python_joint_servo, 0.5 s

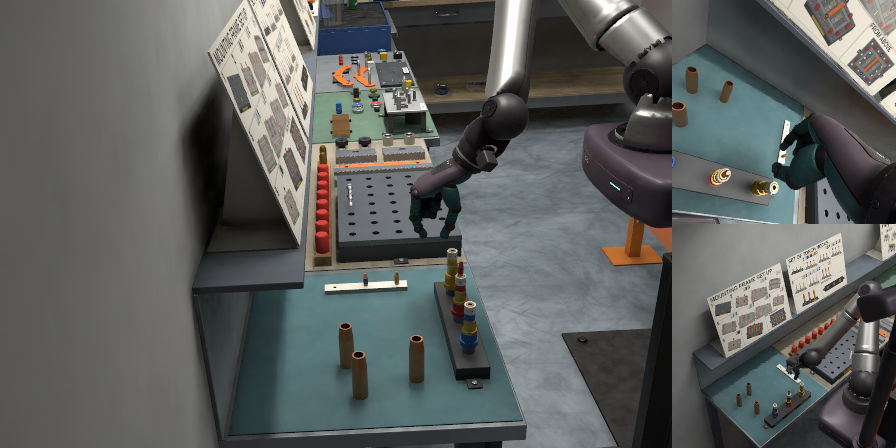R joints 55 54 57 137 46 -51 -62, 423 -25 173, -1 0 -100, 97 -25 0, 11, tips 15 29 124, 15 65 125, 6 43 72, -10 40 64, -21 39 58. Torso joints 878. Base. Camera 651 1075 753, -5 -89 -45, -100 8 -6
arm.servo_j([0.968, 0.942, 0.998, 2.396, 0.806, -0.882, -1.079])
arm.gripper.move(0.011)
arm.move_thumb(0.015, 0.029, 0.124)
arm.move_index(0.015, 0.065, 0.125)
arm.move_middle(0.006, 0.043, 0.072)
arm.move_ring(-0.010, 0.040, 0.064)
arm.move_little(-0.021, 0.039, 0.058)
torso.move(0.878)
base.move(0.000, 0.000, 0.000)

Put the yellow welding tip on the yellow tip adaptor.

arm.servo_j([1.116, 1.192, 0.784, 2.130, 0.434, -0.594, -1.305])
arm.gripper.move(0.010)
arm.move_thumb(0.015, 0.029, 0.125)
arm.move_index(0.015, 0.064, 0.125)
arm.move_middle(0.006, 0.043, 0.074)
arm.move_ring(-0.010, 0.040, 0.065)
arm.move_little(-0.021, 0.039, 0.060)
